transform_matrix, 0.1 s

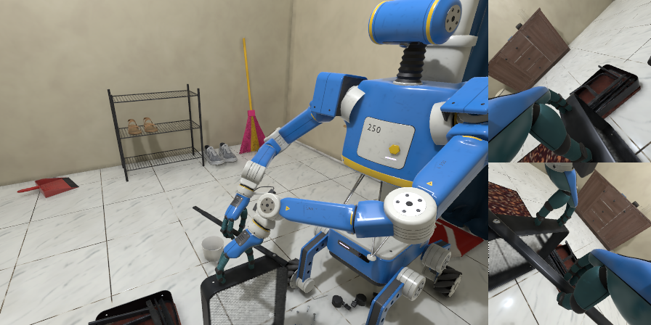R 513 -253 367, 0 0 -100, 99 17 0, 26, tips 15 29 123, 21 69 125, 4 70 124. L 615 -101 374, 1 -1 -100, -99 14 -1, 78, tips 15 0 125, 21 -90 126, 4 -96 125. Base. Camera 956 411 983, -54 -74 -40, -81 59 0
right matrix: -0.170 0.985 -0.001 0.513 0.985 0.170 0.001 -0.253 0.002 -0.001 -1.000 0.367; gripper: 0.026; thumb: 0.015 0.029 0.123; index: 0.021 0.069 0.125; middle: 0.004 0.070 0.124
left matrix: -0.140 -0.990 0.006 0.615 -0.990 0.140 -0.006 -0.101 0.005 -0.007 -1.000 0.374; gripper: 0.078; thumb: 0.015 0.000 0.125; index: 0.021 -0.090 0.126; middle: 0.004 -0.096 0.125
base: 0.000 0.000 0.000

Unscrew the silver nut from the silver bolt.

right matrix: -0.315 0.949 -0.002 0.538 0.949 0.315 0.001 -0.247 0.002 -0.002 -1.000 0.366; gripper: 0.010; thumb: 0.016 0.039 0.120; index: 0.021 0.062 0.123; middle: 0.004 0.067 0.124
left matrix: -0.140 -0.990 -0.004 0.613 -0.990 0.140 -0.003 -0.099 0.004 0.004 -1.000 0.366; gripper: 0.062; thumb: 0.015 -0.007 0.126; index: 0.021 -0.088 0.126; middle: 0.004 -0.092 0.125
